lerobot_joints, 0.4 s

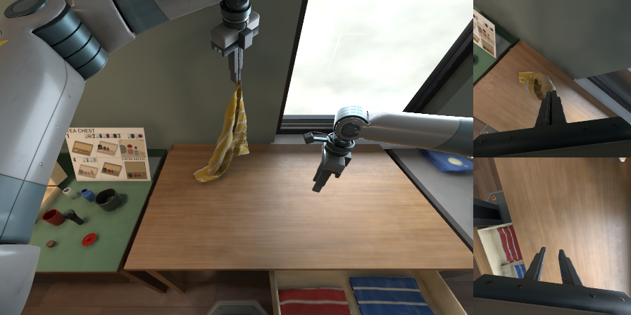R joints 91 56 -98 121 87 -84 -5, 517 -284 1064, 0 0 -100, 94 -34 0, 34. L joints 109 11 -84 75 85 -94 -70, 737 4 1349, 37 0 -93, 67 -69 26, 2. Torso joints 850. Base. Head 0 45. Camera 143 1 1577, 70 0 -71, 0 -100 0
{"right_j1.pos": 91.0, "right_j2.pos": 55.6, "right_j3.pos": -97.9, "right_j4.pos": 120.9, "right_j5.pos": 86.5, "right_j6.pos": -83.5, "right_j7.pos": -4.7, "right_grip.pos": 26, "left_j1.pos": 108.9, "left_j2.pos": 11.1, "left_j3.pos": -84.2, "left_j4.pos": 75.1, "left_j5.pos": 85.4, "left_j6.pos": -94.3, "left_j7.pos": -70.3, "left_grip.pos": 2, "t1.pos": 850.3, "forward.pos": 0.0, "left.pos": 0.0, "turn_left.pos": 0.0, "pan.pos": 0.1, "tilt.pos": 45.1}

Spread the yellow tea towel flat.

{"right_j1.pos": 90.7, "right_j2.pos": 54.3, "right_j3.pos": -98.0, "right_j4.pos": 118.8, "right_j5.pos": 86.8, "right_j6.pos": -83.4, "right_j7.pos": -5.6, "right_grip.pos": 26, "left_j1.pos": 108.1, "left_j2.pos": 10.7, "left_j3.pos": -84.5, "left_j4.pos": 72.6, "left_j5.pos": 85.1, "left_j6.pos": -93.6, "left_j7.pos": -72.3, "left_grip.pos": 4, "t1.pos": 850.3, "forward.pos": -40.7, "left.pos": -19.4, "turn_left.pos": -0.2, "pan.pos": 0.1, "tilt.pos": 44.9}
